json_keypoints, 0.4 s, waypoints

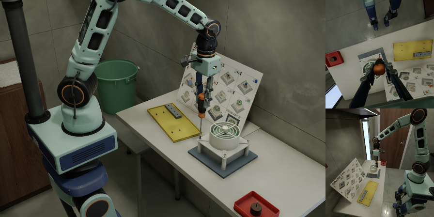R 439 -159 256, 0 0 -100, 4 100 0, 31. Base. Camera -381 -992 955, 51 67 -54, 80 -61 0
{"arm": {"points": [439.0, -158.7, 376.0, 438.3, -184.3, 256.0, 440.1, -133.4, 256.0]}, "base": [0.0, 0.0, 0.000]}

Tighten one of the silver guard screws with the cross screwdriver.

{"arm": {"points": [437.6, -159.9, 370.9, 430.1, -165.1, 250.9, 447.4, -154.2, 251.0]}, "base": [-0.1, 0.2, 0.000]}
